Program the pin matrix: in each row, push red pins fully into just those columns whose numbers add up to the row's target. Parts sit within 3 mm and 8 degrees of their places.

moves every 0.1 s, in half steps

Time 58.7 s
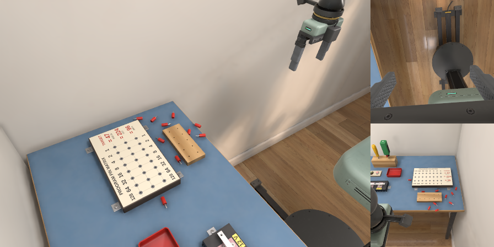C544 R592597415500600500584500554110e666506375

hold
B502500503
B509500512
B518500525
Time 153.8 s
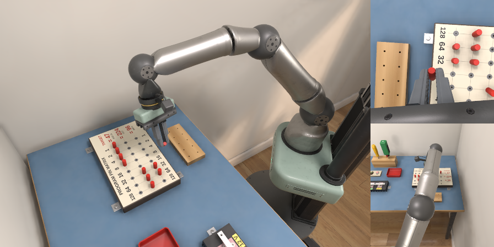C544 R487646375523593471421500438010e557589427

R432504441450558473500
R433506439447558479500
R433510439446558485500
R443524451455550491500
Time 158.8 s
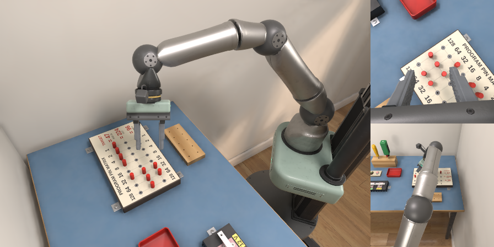C544 R480635363502586449400500496050e562583427

done
